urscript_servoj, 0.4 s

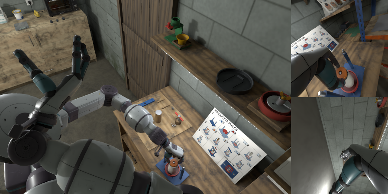R joints 124 31 -23 140 -128 83 6, 230 -14 1047, 1 80 60, 100 2 -5, 119, tips 21 -14 152, 30 130 154, 6 130 155. L joints 82 28 -86 104 47 -59 51, 657 -112 138, -5 -8 -100, -84 54 0, 27, tips 21 -25 153, 22 -90 155, 9 -55 79. Torso joints 540. Base. Camera 249 -516 1331, 31 61 -73, 89 -46 -1
servoj([2.1574, 0.5403, -0.3975, 2.4499, -2.2357, 1.4424, 0.1108]) # right
rq_move(0) # right
set_thumb([0.021, -0.014, 0.152]) # right
set_index([0.030, 0.130, 0.154]) # right
set_middle([0.006, 0.130, 0.155]) # right
servoj([1.4320, 0.4882, -1.4931, 1.8120, 0.8152, -1.0364, 0.8897]) # left
rq_move(197) # left
set_thumb([0.021, -0.025, 0.153]) # left
set_index([0.022, -0.090, 0.155]) # left
set_middle([0.009, -0.055, 0.079]) # left
set_torso([0.540])
set_base([0.000, 0.000, 0.0000])

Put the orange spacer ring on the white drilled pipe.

servoj([1.4242, 0.4871, -1.4951, 1.8068, 0.8066, -1.0298, 0.8893]) # left
rq_move(230) # left
set_thumb([0.022, -0.034, 0.152]) # left
set_index([0.023, -0.081, 0.154]) # left
set_middle([0.009, -0.056, 0.079]) # left
set_base([0.000, 0.000, -0.0001])
